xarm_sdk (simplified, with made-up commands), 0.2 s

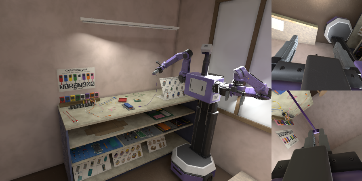R 359 -434 386, 90 18 -39, -3 93 37, 15. L 309 463 349, 0 0 -100, 0 -100 0, 94. Base. Camera 1499 1035 753, -50 -81 -30, -86 51 4
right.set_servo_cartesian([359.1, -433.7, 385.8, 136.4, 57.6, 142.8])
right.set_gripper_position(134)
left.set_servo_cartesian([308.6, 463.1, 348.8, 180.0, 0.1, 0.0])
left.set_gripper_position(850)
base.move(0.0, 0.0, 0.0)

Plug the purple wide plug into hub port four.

right.set_servo_cartesian([321.7, -442.2, 442.8, 125.7, 56.6, 135.0])
right.set_gripper_position(0)
left.set_servo_cartesian([308.0, 462.9, 349.2, 180.0, 0.0, 0.0])
base.move(-0.2, 0.0, 0.0)
